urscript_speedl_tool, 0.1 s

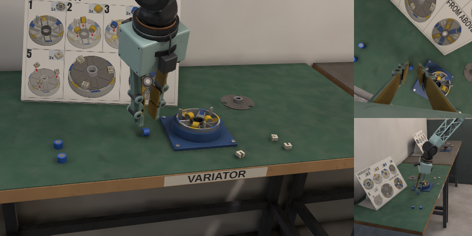R -38 464 889, -6 95 32, 77 -16 61, 32. Camera 529, 4 47 88, 100 -7 0

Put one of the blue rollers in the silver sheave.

speedl(in_tool([0.000, 0.008, 0.003, 0.22, 0.19, 0.38]), a=5)
rq_move(209)
